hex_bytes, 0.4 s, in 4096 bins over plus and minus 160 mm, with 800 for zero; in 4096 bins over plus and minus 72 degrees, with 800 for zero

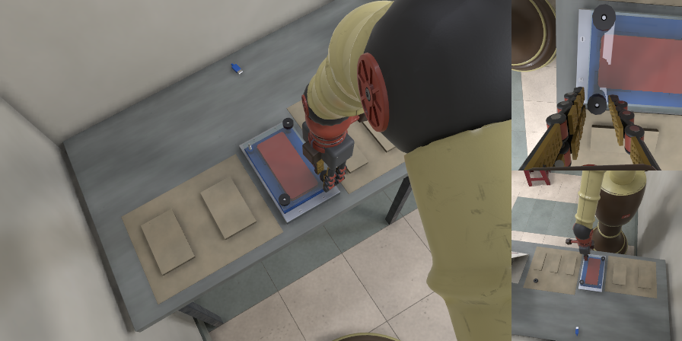R 45 833 379, 0 100 0, -58 1 81, 32. Base. Camera 900, -12 90 43, 99 13 0

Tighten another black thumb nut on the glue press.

7FA8057FD8048055B0DF7800800800
